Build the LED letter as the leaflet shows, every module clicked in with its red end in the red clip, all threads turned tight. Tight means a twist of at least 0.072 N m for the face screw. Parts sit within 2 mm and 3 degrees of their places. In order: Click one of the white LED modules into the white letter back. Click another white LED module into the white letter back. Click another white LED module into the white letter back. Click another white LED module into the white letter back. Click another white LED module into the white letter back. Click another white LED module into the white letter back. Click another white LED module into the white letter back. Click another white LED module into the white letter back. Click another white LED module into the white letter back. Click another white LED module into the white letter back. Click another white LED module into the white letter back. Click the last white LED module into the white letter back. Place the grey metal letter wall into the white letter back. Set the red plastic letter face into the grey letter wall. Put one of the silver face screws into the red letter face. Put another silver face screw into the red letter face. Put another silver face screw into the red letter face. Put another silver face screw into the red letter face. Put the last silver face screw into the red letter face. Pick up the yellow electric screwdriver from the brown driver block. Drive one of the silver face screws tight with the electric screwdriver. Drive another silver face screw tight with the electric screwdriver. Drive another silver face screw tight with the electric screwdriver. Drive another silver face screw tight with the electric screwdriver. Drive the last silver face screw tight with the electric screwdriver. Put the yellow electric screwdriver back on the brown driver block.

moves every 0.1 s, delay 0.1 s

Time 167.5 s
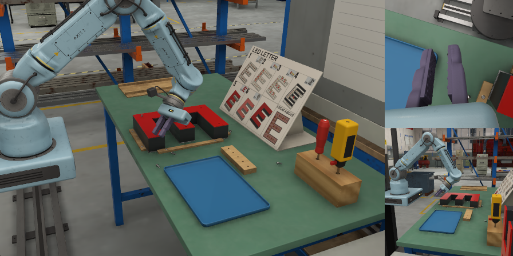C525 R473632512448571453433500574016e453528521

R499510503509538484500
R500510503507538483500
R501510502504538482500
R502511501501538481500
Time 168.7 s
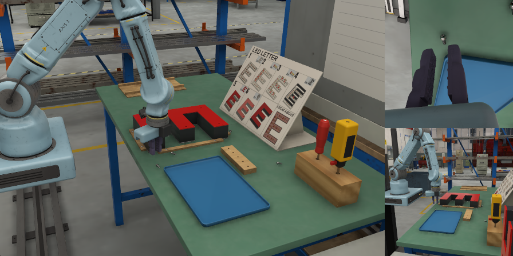C525 R474648512498600502573500569016e447521516

R500504500499503499500
R500500500
hold
hold
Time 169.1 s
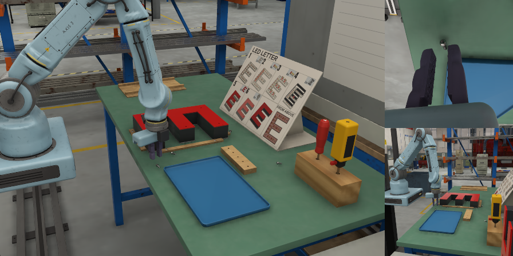C525 R474650512500600500576500565016e447522517

hold
R500500501
R500500502
hold
hold
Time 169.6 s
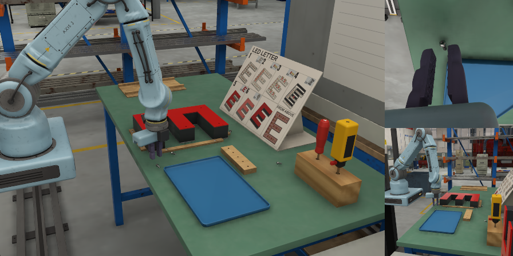C525 R474650513500600500576500565016e447522517

hold
R500507496
R501513494500501500500
R501514495
R500512499500501500500
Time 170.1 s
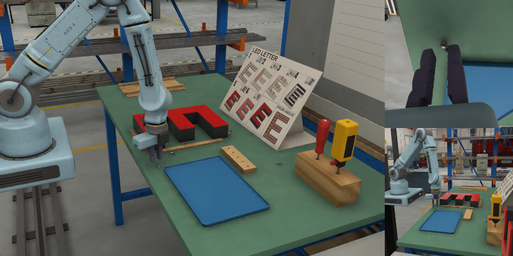C525 R475654511500600500577500564016e451525515

R500509500
R501506500
R500504500
R500503500
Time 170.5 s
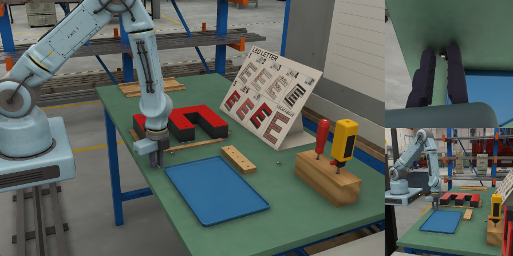C525 R475657511500600500577500564016e453527515

R500504500
R500504500
R500505500
hold
hold
